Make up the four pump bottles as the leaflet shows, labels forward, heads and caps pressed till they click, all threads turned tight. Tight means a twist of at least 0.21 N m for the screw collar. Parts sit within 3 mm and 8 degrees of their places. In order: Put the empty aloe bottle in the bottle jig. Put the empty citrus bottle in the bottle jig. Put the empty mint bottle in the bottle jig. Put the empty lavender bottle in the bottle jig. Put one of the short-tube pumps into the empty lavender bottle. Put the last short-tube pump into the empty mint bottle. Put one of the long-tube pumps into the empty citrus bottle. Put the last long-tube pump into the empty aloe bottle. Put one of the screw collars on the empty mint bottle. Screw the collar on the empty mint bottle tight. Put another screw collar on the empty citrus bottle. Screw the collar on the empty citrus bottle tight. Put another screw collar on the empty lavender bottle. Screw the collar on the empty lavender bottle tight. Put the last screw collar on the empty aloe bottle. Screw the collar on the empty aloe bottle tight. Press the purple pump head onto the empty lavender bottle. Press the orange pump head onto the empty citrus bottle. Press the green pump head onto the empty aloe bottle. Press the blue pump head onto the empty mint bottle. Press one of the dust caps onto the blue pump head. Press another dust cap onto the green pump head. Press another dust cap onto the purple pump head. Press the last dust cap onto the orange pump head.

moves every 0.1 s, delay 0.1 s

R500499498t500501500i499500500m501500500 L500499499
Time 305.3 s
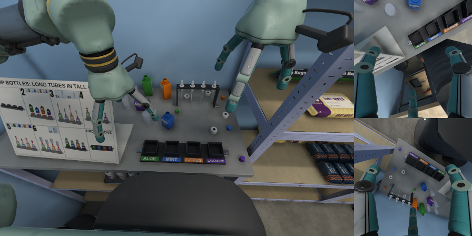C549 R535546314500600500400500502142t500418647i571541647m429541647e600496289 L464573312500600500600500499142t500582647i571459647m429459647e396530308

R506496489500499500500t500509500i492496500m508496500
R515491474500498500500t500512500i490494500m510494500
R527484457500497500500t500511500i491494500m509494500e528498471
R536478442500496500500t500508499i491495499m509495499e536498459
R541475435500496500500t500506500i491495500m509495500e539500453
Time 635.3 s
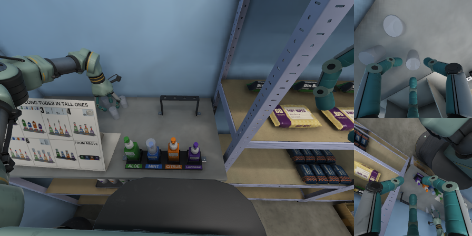C549 R557534280500600500400500494045t500469647i526515646m474515646e621497264 L412627378500600500598500483053t500534647i530483647m470483647e397548312

hold
hold
hold
L501498498
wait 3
L500507498t500499500i499501500m501500500
L499516498t500495499i495503499m506503499
L499521497t500499500i499500500m501500500
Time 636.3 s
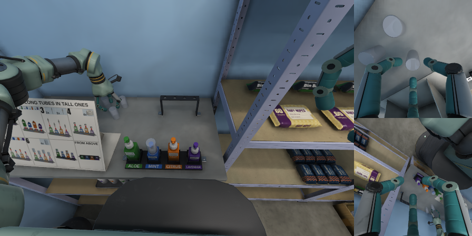C549 R557534280500600500400500494045t500469647i526515646m474515646e621497264 L413627378500600500598500482052t500534647i530483647m470483647e397548312

L500520498t500494498i493504498m507504498
L500514498t500497500i498501500m502501500
Lt500496500i497502500m503502500
L500503498t500497501i498501501m502502501
L500499499t500496501i497502501m503502501
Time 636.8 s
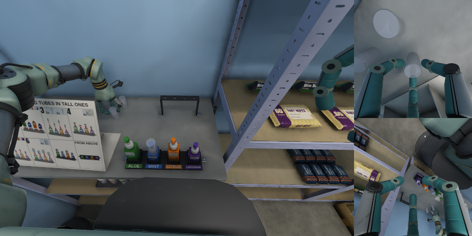C549 R557534280500600500400500494045t500469647i526515646m474515646e621497264 L413635378500600500598500482041t500528646i525486646m475486646e398552312

L500494498t500496500i497502500m504502500
L501484498t500494498i493504497m507504497
L507463498t500484492i479512489m521512489
L516442498t500475487i469518480m530518480
L528428498t500478489i472516483m528516483
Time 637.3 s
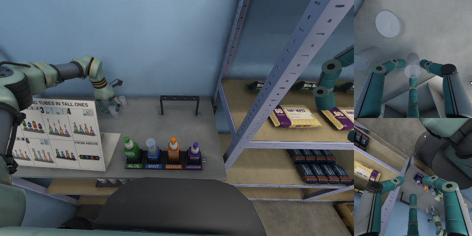C549 R557534280500600500400500494045t500469647i526515646m474515646e621497264 L413631378500600500598500483035t500525646i522487646m478487646e397550312

L538423496i473516483
L544424488
L546428476e509451494
L544435460e499453486
L541442446
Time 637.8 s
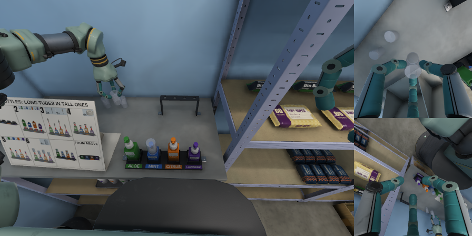C549 R557534280500600500400500494045t500469647i526515646m474515646e621497264 L426604376500600501598500482032t500523645i521488645m479488645e399533311

L536451434
L532458427
L530464422
L528470418
L526476416
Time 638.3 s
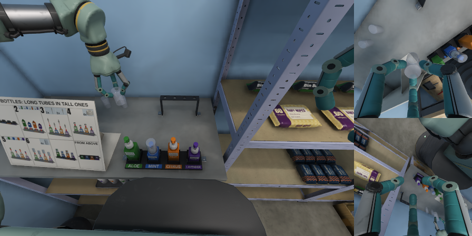C549 R557534280500600500400500494045t500469647i526515646m474515646e621497264 L441585353500600501598500482032t500523645i521488645m479488645e393518301

L525484416
L522499424
L519515436
L513528457
L507534476
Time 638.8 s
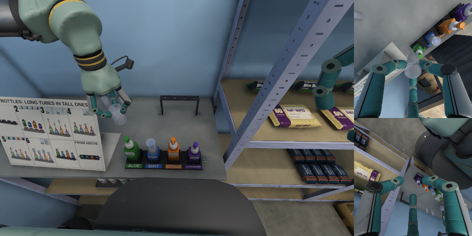C549 R557534280500600500400500494045t500469647i526515646m474515646e621497264 L451580323500600501598500482032t500523645i521488645m479488645e388515294

L503529490
L501520496
L500511498
L500505498
L500503498
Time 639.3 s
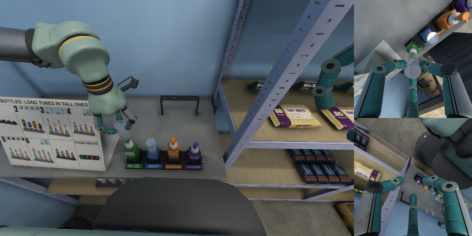C549 R557534280500600500400500494045t500469647i526515646m474515646e621497264 L454590317500600500598500482032t500523645i521488645m479488645e387520296

hold
L500501499
hold
L499500499
hold
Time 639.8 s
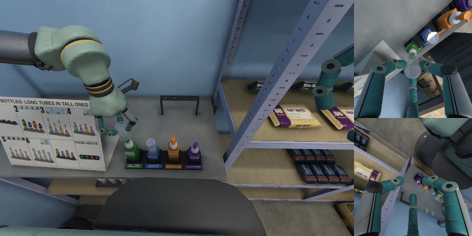C549 R557534280500600500400500494045t500469647i526515646m474515646e621497264 L454592317500600500598500482032t500523645i521488645m479488645e387521297

hold
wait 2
L500501498
L499504498
L499510498
L499517498e500508504
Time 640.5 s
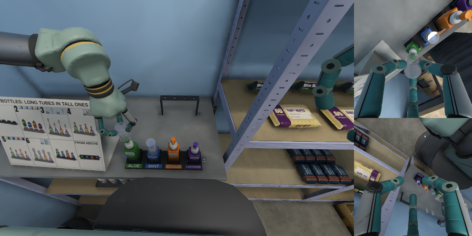C549 R557534280500600500400500494045t500469647i526515646m474515646e621497264 L453593317500600500598500482032t500523645i521488645m479488645e387521297

L499526498e501513507
L500533499t500478489m528516483e501517509
L500532499e503518510
L500527499
L500519499
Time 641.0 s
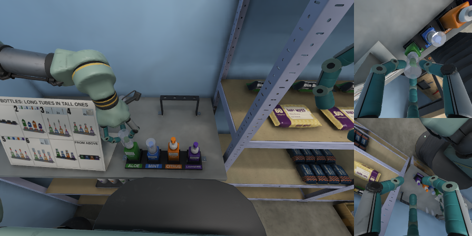C549 R557534280500600500400500494045t500469647i526515646m474515646e621497264 L453603317500600500598500483032t500524645i521487645m479488645e387526299

L500513499i472517483m529516482
L500510498
L500509498
L500509498
L499510499500500500500i472519482
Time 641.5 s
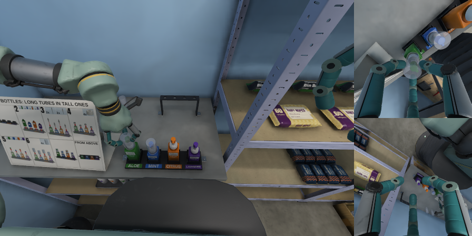C549 R557534280500600501400500494045t500469647i526515646m474515646e621497264 L453608317500600500598500482033t500523645i521486645m479487645e387529301

L499509500t500477488i471520480m530517480
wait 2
Lt500474486i469520479m532517479
Lt500473486i468521478m533517478
Li467521477m534518477
L499505499t500479490i474517485m527514485
L499503499t500493497i490506496m510505496
L499500499t500501500i501500500m499500500
L499499499t500502500i501499500m499499500
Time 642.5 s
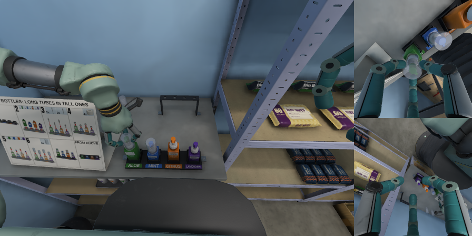C549 R557534281500600500400500494045t500469647i526515646m474515646e621497265 L453609318500600501598500482033t500524645i521487645m478488645e387530302

Lt500503500i502499500m498499500
L499497499t500504500i503498500m497498500
L499493498t500512501i510495501m490494501
L500483498
L499473498500497500500
